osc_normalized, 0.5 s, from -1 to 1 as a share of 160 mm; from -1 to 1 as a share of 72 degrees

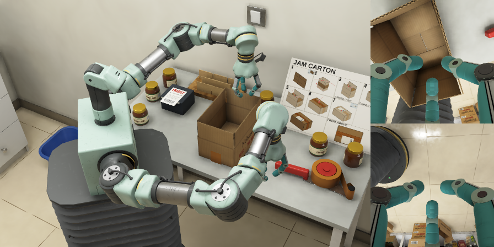R 510 -235 274, 0 0 -100, 29 -96 0, 26, tips 0 -21 146, 18 11 146, -18 10 147. L 553 195 272, 0 0 -100, 85 -53 0, 30, tips 0 23 147, 20 -11 147, -20 -11 147. Base. Camera 153 -1205 1380, 8 75 -65, 98 -17 -7

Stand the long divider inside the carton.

[0.001, 0.365, 0.059, 0.011, -0.015, 0.155, 0.63, 0.000, 0.000, 0.000, 0.000, 0.000, 0.000, 0.000, 0.000, 0.000, -0.154, 0.714, -0.038, -0.011, -0.010, 0.443, 0.58, 0.000, 0.000, 0.000, 0.000, 0.000, 0.000, 0.000, 0.000, 0.000, 0.000, 0.000, 0.000]
